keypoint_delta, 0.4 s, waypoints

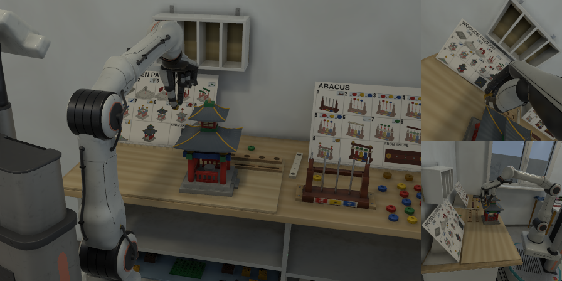R -117 492 1496, 3 99 10, 17 -10 98, 5, tips 21 53 176, 34 78 178, 9 81 179, -14 61 79, -31 60 72. Base. Camera 751, 0 39 92, 100 -1 0

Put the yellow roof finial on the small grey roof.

R567434436504499502501501492t501508498i499496499m500495498r500500500l501499501
